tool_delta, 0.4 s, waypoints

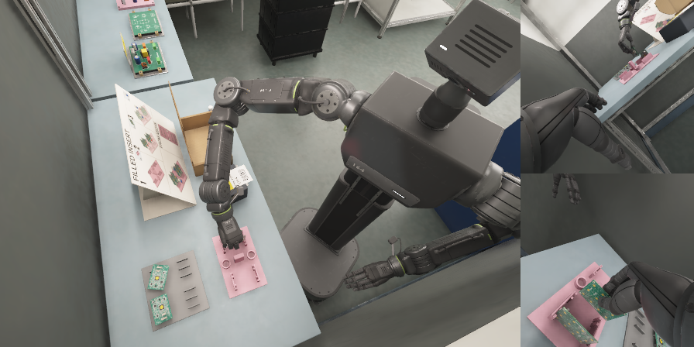R -22 885 268, 2 100 -5, 47 -6 -88, 0, tips 13 33 104, 18 44 105, 4 44 105, -10 41 102, -23 41 92. L 375 935 170, -45 88 -11, 84 47 28, 81, tips 13 10 103, 18 -89 104, 3 -90 105, -11 -90 102, -24 -88 86. Base. Camera 1839, 6 86 51, 100 -7 0

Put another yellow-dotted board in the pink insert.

R501500508500500499501t500511496i499493497m500498499r500499500 L500500500500501500500 B500501501
